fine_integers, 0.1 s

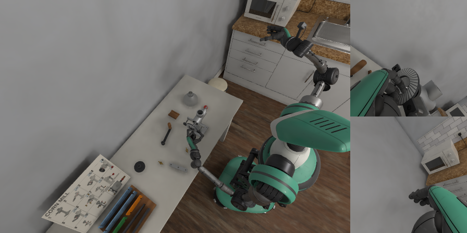R 405 -442 625, 96 6 -27, 6 -100 -2, 96, tips 15 -12 123, 21 106 124, 4 106 125, -13 107 122, -28 104 102. L 501 81 198, 2 -100 4, -100 -3 -6, 25, tips 17 -20 107, 16 -74 108, 6 -45 62, -10 -43 56, -22 -42 51. Base. Camera 241 527 1257, 37 -36 -86, -80 -59 -9
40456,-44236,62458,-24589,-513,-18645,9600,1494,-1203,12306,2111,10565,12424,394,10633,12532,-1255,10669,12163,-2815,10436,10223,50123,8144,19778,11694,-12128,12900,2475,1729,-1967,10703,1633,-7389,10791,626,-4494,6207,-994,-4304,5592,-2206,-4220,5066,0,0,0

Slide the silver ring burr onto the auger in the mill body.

40451,-44268,62472,-24584,-510,-18648,9600,1492,-1200,12307,2113,10562,12425,393,10631,12533,-1256,10666,12164,-2816,10434,10224,50147,7510,19746,11698,-12168,12905,968,1705,-3900,10077,2024,-5407,9721,627,-4427,6277,-1010,-4286,5582,-2172,-4222,5056,-4,-11,-2
